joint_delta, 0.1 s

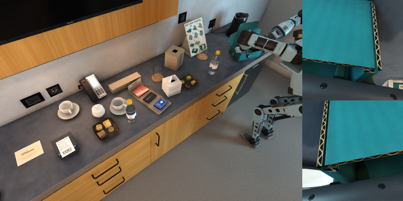R joints 116 20 -120 103 47 -69 112, 537 -97 22, 50 -10 -86, 19 98 0, 9. L joints 119 27 -124 101 46 -52 87, 572 126 24, 52 -6 -85, 19 98 5, 12. Torso joints 398. Base. Camera -324 1529 1082, 56 -32 -76, -49 -87 0

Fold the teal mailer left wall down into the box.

R499499499502495498503495 L496497500500492492509490 B500500500
